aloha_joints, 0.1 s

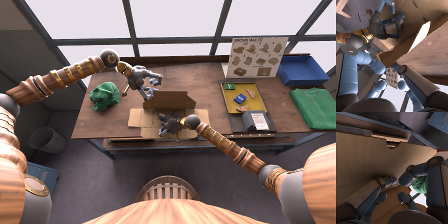R joints 77 31 -121 106 36 -47 -15, 555 19 7, 36 58 -74, 38 63 68, 6, tips 0 8 173, 34 0 132, 0 34 132, -35 0 132. L joints 52 71 -97 105 100 -57 -48, 635 50 269, -4 -67 -74, 3 74 -67, 17, tips 0 2 180, 34 0 132, 0 -34 132, -34 0 132. Torso joints 480. Base. Head -2 59. Camera 101 -1 909, 52 -2 -85, -3 -100 0
[0.913, 1.240, -1.697, 1.833, 1.740, -0.995, -0.833, 0.08, 0.000, 0.002, 0.180, 0.034, 0.000, 0.132, 0.000, -0.034, 0.132, -0.034, 0.000, 0.132, 1.343, 0.534, -2.117, 1.845, 0.622, -0.819, -0.262, 0.03, 0.000, 0.008, 0.173, 0.034, 0.000, 0.132, 0.000, 0.034, 0.132, -0.035, 0.000, 0.132, 0.480, 0.000, 0.000, 0.000, -0.031, 1.023]

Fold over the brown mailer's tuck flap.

[0.826, 1.247, -1.640, 1.677, 1.796, -1.029, -0.911, 0.09, 0.000, 0.001, 0.180, 0.035, 0.001, 0.132, 0.000, -0.035, 0.132, -0.035, 0.000, 0.132, 1.340, 0.532, -2.121, 1.817, 0.627, -0.808, -0.272, 0.26, 0.000, -0.036, 0.191, 0.035, 0.000, 0.132, 0.000, 0.034, 0.132, -0.035, 0.000, 0.132, 0.479, 0.000, 0.000, 0.000, -0.031, 1.023]
